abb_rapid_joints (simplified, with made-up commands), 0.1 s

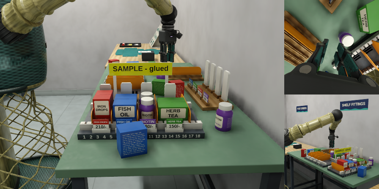R joints 123 40 46 96 -66 -68 -59, 794 -271 142, 0 0 -100, -99 -17 0, 30. Torso joints 604. Base. Camera 222 -1395 384, 33 88 -33, 93 -36 -1
MoveAbsJ [123.4,40.4,45.6,95.6,-65.5,-68.4,-58.9], v10, fine, tool0;
g_MoveTo 29.6;
Set_torso [603.7];
Set_base [0.0,0.0,0.0];

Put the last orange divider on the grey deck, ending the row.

MoveAbsJ [119.5,38.4,49.3,89.4,-66.0,-70.4,-80.4], v300, fine, tool0;
